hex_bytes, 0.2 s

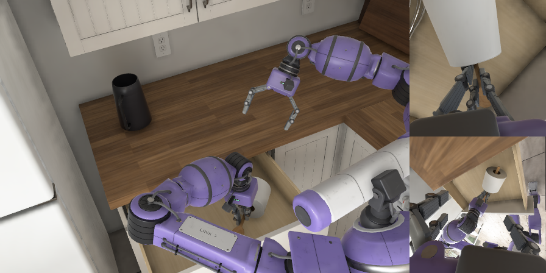R 119 777 977, -45 83 -33, 88 34 -34, 128. L 31 1049 822, 5 100 7, 93 -2 -38, 10. Camera 1119, -6 64 76, 100 10 0

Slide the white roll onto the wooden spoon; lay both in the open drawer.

8008008008008008000007F37FF8C480F91C808FFF
